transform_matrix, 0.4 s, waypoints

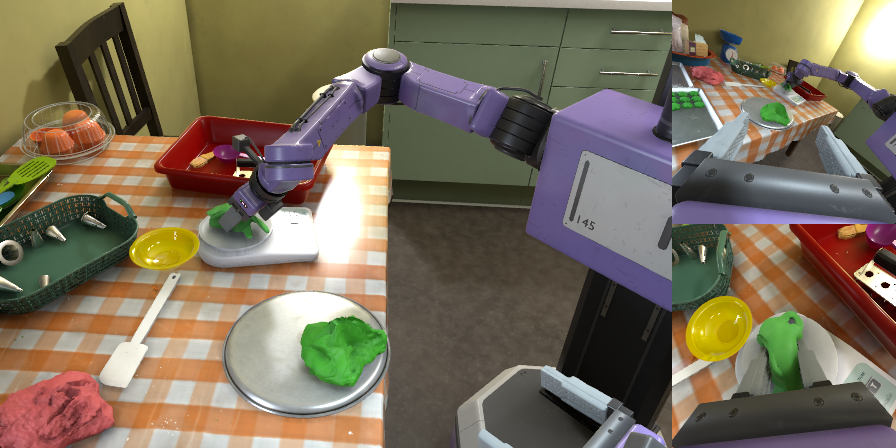R 515 -540 62, 19 -61 -77, -95 -30 0, 37. L 565 115 190, -2 -99 -13, -98 0 18, 94. Camera 969 287 712, -53 -62 -58, -76 64 1
right matrix: 0.234 -0.953 0.194 0.515 -0.731 -0.304 -0.610 -0.540 0.640 0.001 -0.768 0.062; gripper: 0.037
left matrix: 0.178 -0.984 -0.020 0.565 -0.136 -0.004 -0.991 0.115 0.975 0.179 -0.135 0.190; gripper: 0.094

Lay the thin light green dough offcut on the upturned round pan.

right matrix: 0.234 -0.953 0.194 0.516 -0.732 -0.304 -0.610 -0.532 0.640 0.001 -0.768 0.110; gripper: 0.032
left matrix: 0.178 -0.984 -0.020 0.565 -0.135 -0.005 -0.991 0.115 0.975 0.179 -0.134 0.190
